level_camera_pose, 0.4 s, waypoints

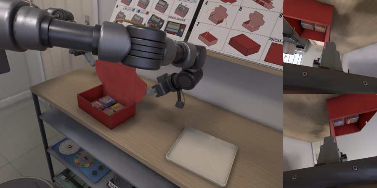R 69 459 771, -58 64 50, -66 0 -75, 0. L -215 457 1019, 57 64 -51, 66 0 75, 0. Base. Camera 1417, 4 52 85, 100 -7 0
R517615443442564550434500425000 L446614505557564449566500575000 B500500500

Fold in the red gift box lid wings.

R514615443443564551434500425000 L447614502557564449566500575000
